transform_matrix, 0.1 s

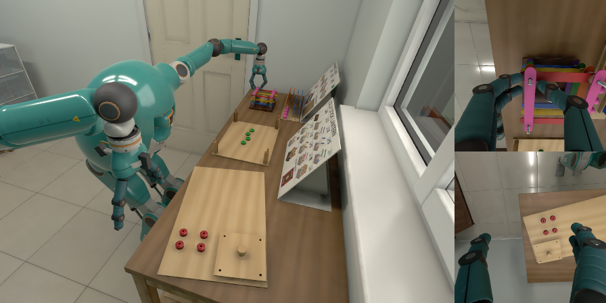R 365 -471 251, 0 0 -100, 0 100 0, 126, tips 0 -75 146, 12 74 147, -12 74 147. L 392 741 105, 1 0 -100, 100 -2 1, 23, tips 0 20 146, 12 -20 147, -12 -20 147. Base. Camera 671 -794 666, -24 79 -57, 95 31 3
right matrix: -1.000 0.001 0.000 0.365 0.001 1.000 0.000 -0.471 0.000 0.000 -1.000 0.251; gripper: 0.126; thumb: 0.000 -0.075 0.146; index: 0.012 0.074 0.147; middle: -0.012 0.074 0.147
left matrix: 0.016 1.000 0.010 0.392 1.000 -0.016 0.001 0.741 0.001 0.010 -1.000 0.105; gripper: 0.023; thumb: 0.000 0.020 0.146; index: 0.012 -0.020 0.147; middle: -0.012 -0.020 0.147
base: 0.000 0.000 0.000

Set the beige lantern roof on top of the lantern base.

left matrix: 0.016 1.000 0.013 0.392 1.000 -0.016 -0.003 0.740 -0.002 0.013 -1.000 0.120; gripper: 0.024; thumb: 0.000 0.022 0.146; index: 0.012 -0.021 0.147; middle: -0.012 -0.021 0.147
